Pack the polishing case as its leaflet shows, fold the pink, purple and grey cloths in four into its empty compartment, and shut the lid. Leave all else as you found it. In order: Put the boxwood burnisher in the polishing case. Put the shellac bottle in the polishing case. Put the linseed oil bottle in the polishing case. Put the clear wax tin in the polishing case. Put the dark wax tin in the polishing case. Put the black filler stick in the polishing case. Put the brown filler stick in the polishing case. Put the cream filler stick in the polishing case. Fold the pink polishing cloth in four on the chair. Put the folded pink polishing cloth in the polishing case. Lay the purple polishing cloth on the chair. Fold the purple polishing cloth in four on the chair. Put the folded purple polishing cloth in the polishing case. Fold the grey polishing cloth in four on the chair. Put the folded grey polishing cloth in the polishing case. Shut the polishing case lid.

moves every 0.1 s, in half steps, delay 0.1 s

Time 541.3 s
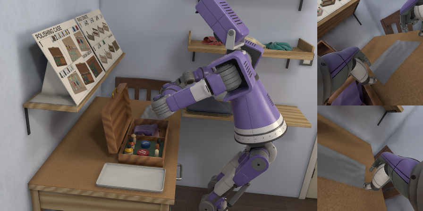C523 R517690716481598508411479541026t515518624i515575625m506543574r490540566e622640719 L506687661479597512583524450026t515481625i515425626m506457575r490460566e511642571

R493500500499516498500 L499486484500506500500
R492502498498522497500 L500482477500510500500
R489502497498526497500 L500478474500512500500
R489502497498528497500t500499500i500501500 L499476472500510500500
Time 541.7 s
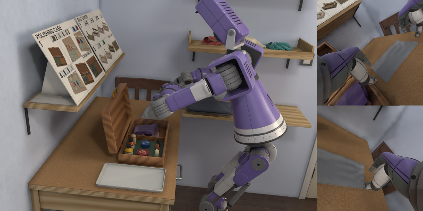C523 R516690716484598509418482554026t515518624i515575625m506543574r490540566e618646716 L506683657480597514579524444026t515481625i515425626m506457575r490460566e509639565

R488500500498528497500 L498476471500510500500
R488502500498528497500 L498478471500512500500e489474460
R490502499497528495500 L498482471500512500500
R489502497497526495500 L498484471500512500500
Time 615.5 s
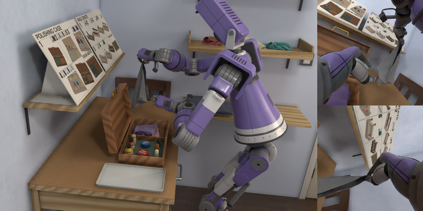C523 R480621687489560579413456522000t515540623i517553625m506545563r490543556e555628695 L504664647462535586588543521017t515476624i515431625m506456574r490460566e535662537

hold
hold
hold
hold
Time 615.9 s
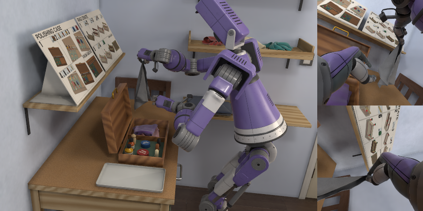C523 R480621687489560579413456522000t515540623i517553625m506545563r490543556e555628695 L504664647462535586588543521017t515476624i515431625m506456574r490460566e535662537

hold
hold
hold
hold
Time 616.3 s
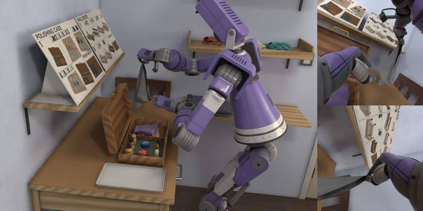C523 R480621687489560579413456522000t515540623i517553625m506545563r490543556e555628695 L504664647462535586588543521017t515476624i515431625m506456574r490460566e535662537

hold
hold
hold
hold
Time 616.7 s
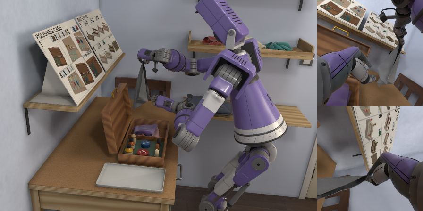C523 R480621687489560579413456522000t515540623i517553625m506545563r490543556e555628695 L504664647462535586588543521017t515476624i515431625m506456574r490460566e535662537

hold
hold
hold
hold
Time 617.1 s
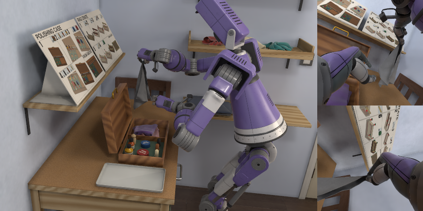C523 R480621687489560579413456522000t515540623i517553625m506545563r490543556e555628695 L504664647462535586588543521017t515476624i515431625m506456574r490460566e535662537

hold
hold
hold
hold
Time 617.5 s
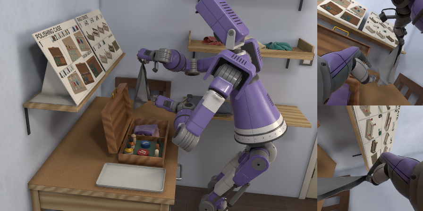C523 R480621687489560579413456522000t515540623i517553625m506545563r490543556e555628695 L504664647462535586588543521017t515476624i515431625m506456574r490460566e535662537

hold
hold
hold
hold
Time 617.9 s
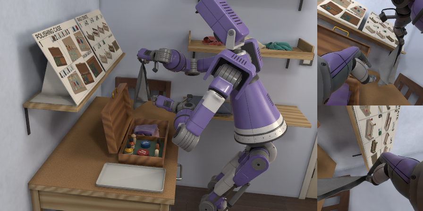C523 R480621687489560579413456522000t515540623i517553625m506545563r490543556e555628695 L504664647462535586588543521017t515476624i515431625m506456574r490460566e535662537

hold
hold
hold
hold
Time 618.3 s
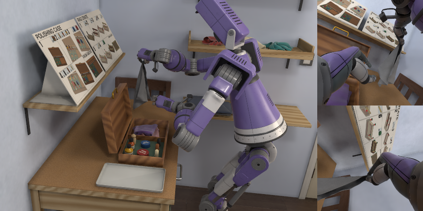C523 R480621687489560579413456522000t515540623i517553625m506545563r490543556e555628695 L504664647462535586588543521017t515476624i515431625m506456574r490460566e535662537

hold
hold
hold
hold
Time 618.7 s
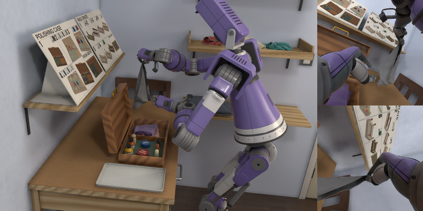C523 R480621687489560579413456522000t515540623i517553625m506545563r490543556e555628695 L504664647462535586588543521017t515476624i515431625m506456574r490460566e535662537

hold
hold
hold
hold
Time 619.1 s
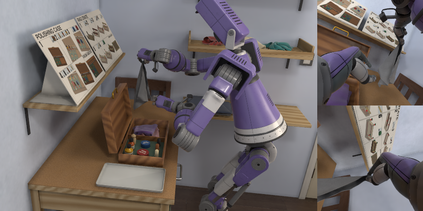C523 R480621687489560579413456522000t515540623i517553625m506545563r490543556e555628695 L504664647462535586588543521017t515476624i515431625m506456574r490460566e535662537

hold
hold
hold
hold
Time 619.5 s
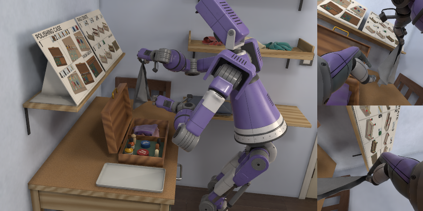C523 R480621687489560579413456522000t515540623i517553625m506545563r490543556e555628695 L504664647462535586588543521017t515476624i515431625m506456574r490460566e535662537

hold
R502500499498496501500 L499500498502500499500
R502498496497494502500 L498500497502502499500
R503496493492490503500 L497498492501504497500
R504496488489484505500 L493496488501506497500t500501500i500499500
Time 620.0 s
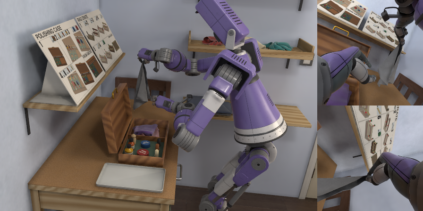C523 R481621686485562577413455519000t515540623i517553625m506545563r490543556e556629696 L504664646464534587589541520017t515476624i515431625m506456574r490460566e535661535

R506496487488482507500 L492498486501508497500
R506496487488482507500 L492498486501508497500t500502500i500498500
R504494488488482507500 L493496485499508498500e485476476
R504496488486482508500 L493498485499508498500
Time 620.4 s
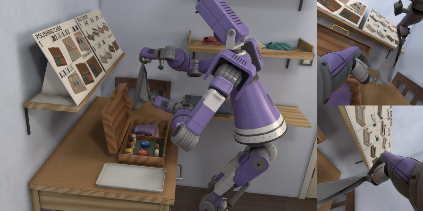C523 R481620683472567568413452511000t515540623i517553625m506545563r490543556e560632699 L502664643470535589590540515020t515477624i516429625m506456574r490460566e533657530

R506496487485482507500 L492498486501508497500
R507496489487482506500 L493496488501508497500t500501500i499499500
R505496490488480507500 L492496486501508497500
R504496488488480507500 L492498486501508497500t500501500i500499500
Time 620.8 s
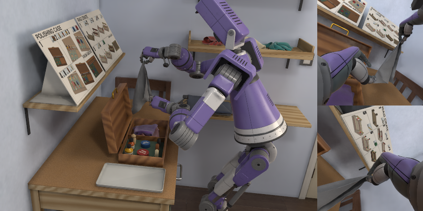C523 R482619680459572556415448504000t515540623i517553625m506545563r490543556e565635702 L501663640476535590592538510021t515478624i515428625m506456574r490460566e531652525

R504496488486482508500e523506518 L492498486501508497500i500499500
R504496488486482508500 L493498488501508497500t500502500i500499500
R507498489487482506500 L493496488501510497500
R507498489487482506500 L492496486501508497500i500499500
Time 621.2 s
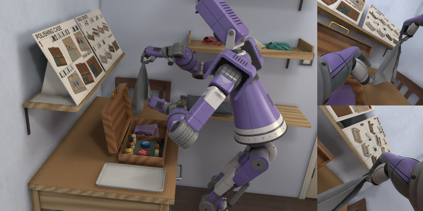C523 R483619677448574543418443497000t515540623i517553625m506545563r490543556e570636706 L499663638483535592593536504023t515480624i515427625m506456574r490460566e530648521

R504496488488482507500 L493498485501508497500
R503498489488482507500 L494498487501508497500
R503498493492486505500 L495498492
R502498496495492503500 L495500496499502498500
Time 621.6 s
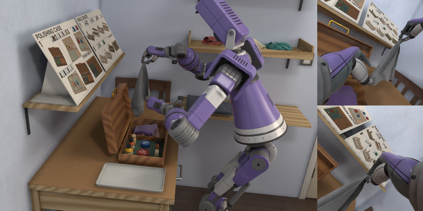C523 R483618674440574530421439492000t515540623i517553625m506545563r490543556e575638708 L498662635488535593594534499024t515480624i515426625m506456574r490460566e530644517

hold
L499500498500502500500
hold
hold
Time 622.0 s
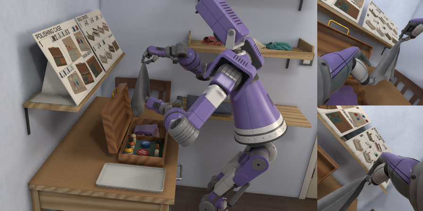C523 R483618673439574528422438491000t515540623i517553625m506545563r490543556e575639708 L498662635489536593594534498024t515480624i515426625m506456574r490460566e530643517

hold
hold
hold
hold
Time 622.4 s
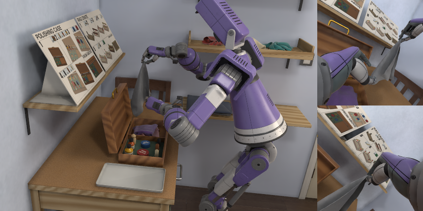C523 R483618673439574528422438492000t515540623i517553625m506545563r490543556e575639708 L498662635489536593594534498024t515480624i515426625m506456574r490460566e530643517

hold
hold
hold
hold
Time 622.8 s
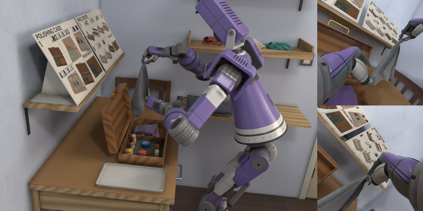C523 R483618673439574528422438492000t515540623i517553625m506545563r490543556e575639708 L498662635489536593594534498024t515480624i515426625m506456574r490460566e530643517

hold
hold
hold
hold
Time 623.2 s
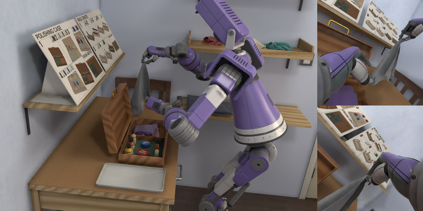C523 R483618673439574528422438492000t515540623i517553625m506545563r490543556e575639708 L498662635489536593594534498024t515480624i515426625m506456574r490460566e530643517

hold
hold
hold
hold
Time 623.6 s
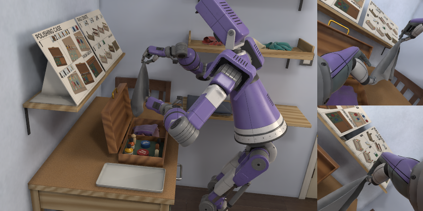C523 R483618673439574528422438492000t515540623i517553625m506545563r490543556e575639708 L498662635489536593594534498024t515480624i515426625m506456574r490460566e530643517

hold
hold
hold
hold
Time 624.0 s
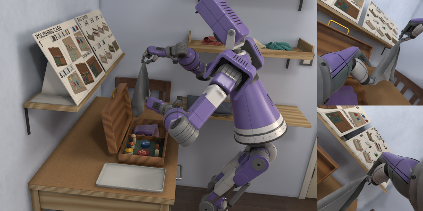C523 R483618673439574528422438492000t515540623i517553625m506545563r490543556e575639708 L498662635489536593594534498024t515480624i515426625m506456574r490460566e530643517

hold
hold
hold
hold
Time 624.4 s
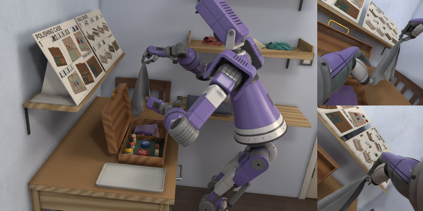C523 R483618673439574528422438492000t515540623i517553625m506545563r490543556e575639708 L498662635489536593594534498024t515480624i515426625m506456574r490460566e530643517

hold
hold
hold
hold
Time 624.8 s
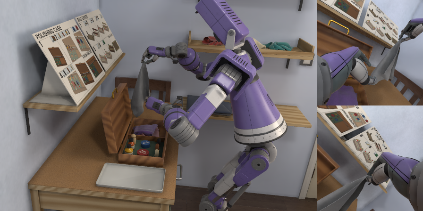C523 R483618673439574528422438492000t515540623i517553625m506545563r490543556e575639708 L498662635489536593594534498024t515480624i515426625m506456574r490460566e530643517

hold
hold
hold
hold
hold
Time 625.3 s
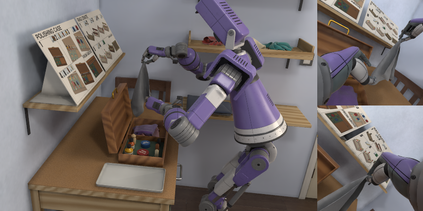C523 R483618673439574528422438492000t515540623i517553625m506545563r490543556e575639708 L498662635489536593594534498024t515480624i515426625m506456574r490460566e530643517

hold
hold
hold
L497500507
L495502515t500498500i500502500
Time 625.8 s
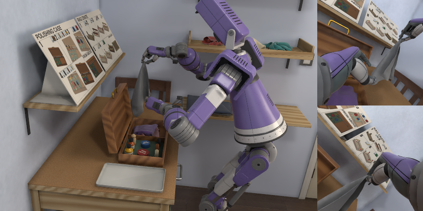C523 R483618673439574528422438492000t515540623i517553625m506545563r490543556e575639708 L498662635489535593594534498024t515480624i515426625m506456574r490460566e530644517

L494504528499500498500t500495500i500505499m500500499r500500499
L491506539t500499500i500502500m500501500r500499500e483516537
L489506547501500497500t500498500i500502500m500500501e480518543
L487506548t501493499i501507499m500500498r500500498e481518545
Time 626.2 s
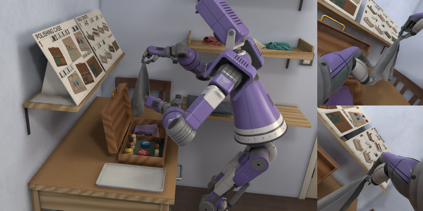C523 R483618673439574529422438492000t515540623i517553625m506545563r490543556e575639708 L496663643490536593594533498020t515478624i515429625m506457574r490459566e527647525

L488508545501500497500t500497500i500503500m500499500r500501500
L488508545t500496500i500504500m500500499r500500499
L489508540499500498500t500501501i499499501m500500501r500500501
L492508533t500497499i500504499
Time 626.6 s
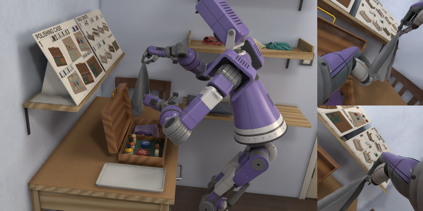C523 R483618673439574529422438492000t515540623i517553625m506545563r490543556e575639708 L493665653490536593595531498013t515473624i516433625m506457573r490460565e524651534

L496510528t500501500i500499500m500500501
L499508524
L498508523
L497508521i499499500
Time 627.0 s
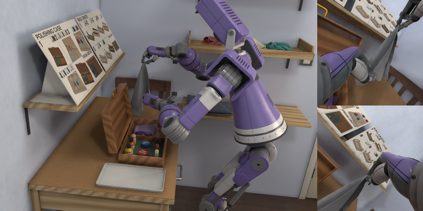C523 R483618673439574528422438492000t515540623i517553625m506545563r490543556e575639708 L493667659490536593595531498014t515473624i516433625m506457574r490460566e524654540

L498508523e494504525
L497508521
L498506515
L499504510
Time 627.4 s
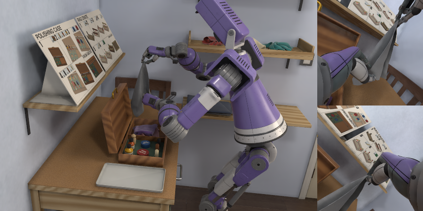C523 R483618673439574528422438492000t515540623i517553625m506545563r490543556e575639708 L492668663490536593595531498014t515474624i515432625m506457574r490460566e523655544

hold
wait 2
L500502500t500499500i500502500
Lt500493499i501507499m500500499r500500499
Lt500500501i501500500m500500501r500500501
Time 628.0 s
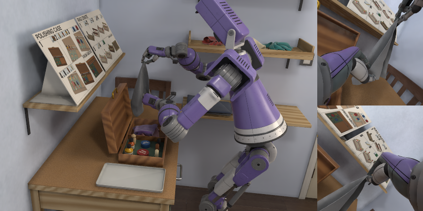C523 R483618673439574528422438492000t515540623i517553625m506545563r490543556e575639708 L492669664490536593595531498013t515473624i515433625m506457574r490460566e523655545

L500502500t501495499i501505499m500500499r500500499
Lt500501501i499500501m500500501r500500501
Lt500498500i499501500
Lt501491498i501508498m500500498r500500498
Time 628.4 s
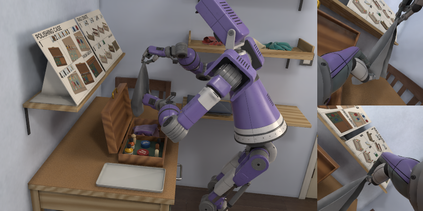C523 R483618673439574528422438492000t515540623i517553625m506545563r490543556e575639708 L492669664490536593595531498008t515470624i515437625m506457574r490460566e523655545

Lt500498499i500503499m500499500r500499500
Lt500495499i501506499m500500499r500500499
Lt499502502i499498502m500500501r500500501
Lt500498500i500502500
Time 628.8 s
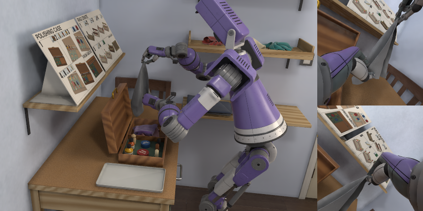C523 R483618673439574528422438492000t515540623i517553625m506545563r490543556e575639708 L492669664490536593595531498000t516465623i516442624m506456573r490460565e523655545

Lt499502501i499498501
Lt500499500i500501500
Lt500494498i501506498m500500499r500500499
Lt500499500i500501500m500500501r500500501
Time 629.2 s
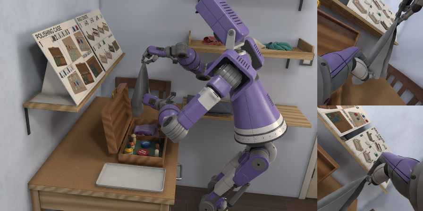C523 R483618673439574528422438492000t515540623i517553625m506545563r490543556e575639708 L492669664490536593595531498000t515464624i516443625m506456574r490460565e523655545

Lt500493498i501506498m500500499r500500499
Lt501488496i502511496m500500497r500500497
L500502500t500501500i500499500m500500501r500500501
Lt501495498i501505498m499500500r500500499
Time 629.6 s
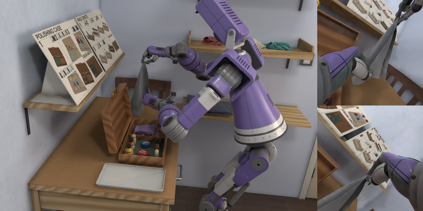C523 R483618673439574528422438492000t515540623i517553625m506545563r490543556e575639708 L492669664490536593595531498000t515461623i517446624m507456572r490460564e523655545

L500500500t501488495i502512495m500500497r500499498
Lt502485494i503515494m500500497r500500497
Lm500500497r500500497
Lm500500497r500500497
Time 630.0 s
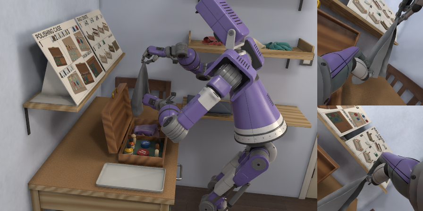C523 R483618673439574528422438492000t515540623i517553625m506545563r490543556e575639708 L492669664490536593595531498000t515459622i519448624m506456570r490459562e523655545

Lm500500497
Lm500500497r500499497
Lt501486495m500500497
Lm500500497r500499497
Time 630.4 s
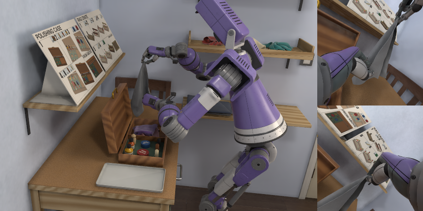C523 R483618673439574528422438492000t515540623i517553625m506545563r490543556e575639708 L492669664490536593595531498000t516459622i520448624m506456566r490458558e523655545

hold
Li500514494m500499498r500499498
hold
hold
Lt502486494
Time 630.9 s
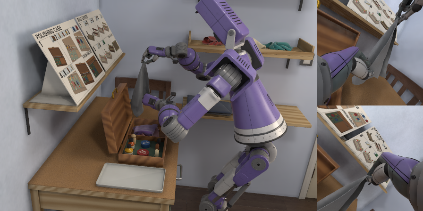C523 R483618673439574528422438492000t515540623i517553625m506545563r490543556e575639708 L492669664490536593595531498000t516458623i520448624m506455563r490457555e523655545

Li500514493
Lt501485494
Re496522482
Re491546459
Re489554445
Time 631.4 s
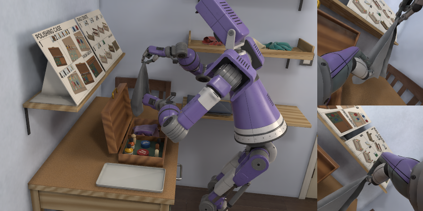C523 R483618674439574528422438492000t515540623i517553625m506545563r490543556e574643704 L492669664490536593595531498000t517458623i522448624m506455563r490457555e523655545

R499500498e489554436
R500500500500500500500e488550432
Re488544435
R500502500
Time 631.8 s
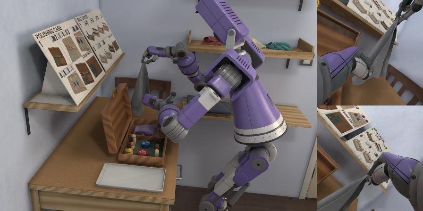C523 R483618673439574528422438491000t515540623i517553625m506545563r490543556e571654690 L492669664490536593595531498000t517458623i522448624m506455563r490457555e523655545

hold
hold
hold
hold
hold
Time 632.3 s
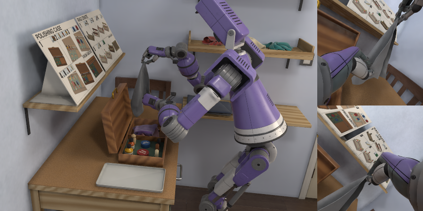C523 R483618673439574528422438491000t515540623i517553625m506545563r490543556e571655689 L492669664490536593595531498000t517458623i522448624m506455563r490457555e523655545

R500502504498502501500 L502498499497500499500
R503504512 L502496499494500501500
R507508522498504504500 L503490501490500506500
R506512529497506507500 L503486501485502507500
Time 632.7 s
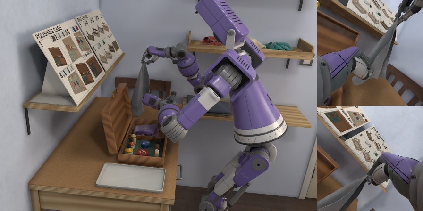C523 R484619675439574528422438493000t515540623i517553625m506545563r490543556e573656690 L492669663490539592595532497000t517458623i522448624m506455563r490457555e522654545

R507514533497508507500 L504486500484502508500
R508516535496508505500 L504486500484502508500
R508516535496508505500 L506484501482504509500e474472504
R508516535495508508500 L503482501482502509500e474468504
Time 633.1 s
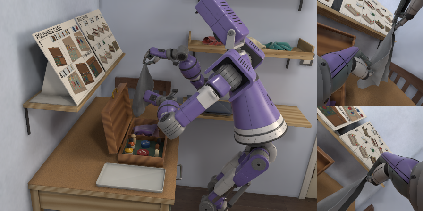C523 R485622683437572530425434499000t515540623i517553625m506545563r490543556e580659691 L493666663488549587592537491000t516458622i522448624m506455563r490457555e517649545

R508516535495508508500 L503486501482502509500
R509516537497510507500 L506486501482502509500
R508516535497510507500 L506484501481502507500
R508516535497508507500 L506484501483502506500
